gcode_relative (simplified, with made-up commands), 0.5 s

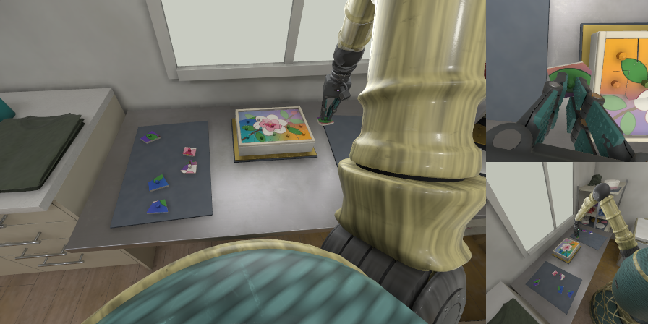R 517 -676 927, -1 -1 -100, 69 72 -1, 12. Base. Head -32 50. Camera 117 -41 1429, 55 -34 -77, -52 -85 0

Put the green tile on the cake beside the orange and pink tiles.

G91 G1 X91.1 Y38.9 Z-17.1 A0.0 B-0.1 C-10.6 S8.9
